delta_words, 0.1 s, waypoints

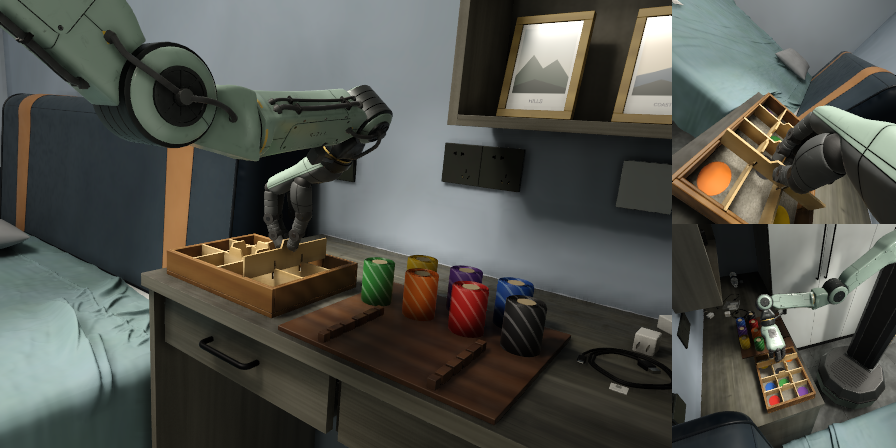R -71 217 850, -1 100 6, -80 -5 59, 0, tips 19 47 149, 31 66 150, 9 65 150, -13 52 67. Camera 311, 1 21 98, 100 -6 0

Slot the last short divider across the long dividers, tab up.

R left 1 down 9 near 1 tipaway 0 open 1t501510496i499496499m498495498r500499501
